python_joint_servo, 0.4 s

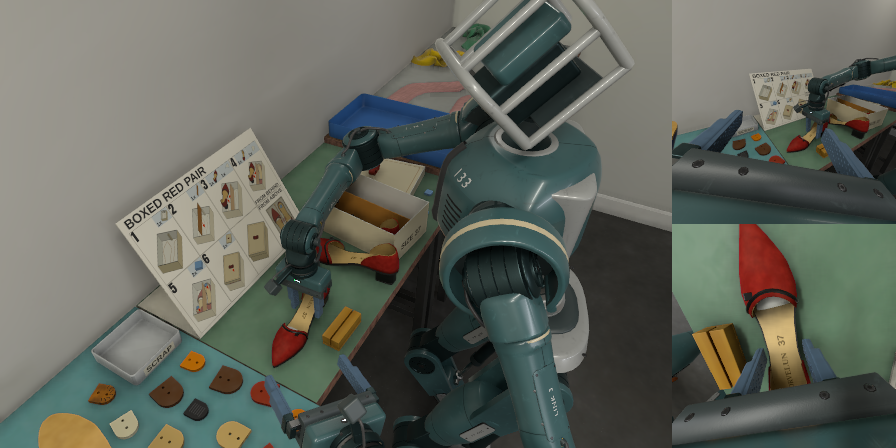R joints 73 2 -93 81 -106 84 5, 416 70 38, 0 0 -100, 97 -25 0, 51. L joints -29 30 60 120 126 -78 107, 305 380 264, 68 -73 -7, -72 -64 -24, 110. Torso joints 379. Base. Camera 140 797 924, 20 -74 -64, -97 -24 -3
right.servo_j([1.273, 0.035, -1.620, 1.411, -1.854, 1.470, 0.080])
right.gripper.move(0.051)
left.servo_j([-0.508, 0.523, 1.039, 2.098, 2.199, -1.369, 1.870])
left.gripper.move(0.110)
torso.move(0.379)
base.move(0.000, 0.000, 0.000)

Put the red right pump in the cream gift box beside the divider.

right.servo_j([1.263, 0.033, -1.628, 1.403, -1.863, 1.458, 0.077])
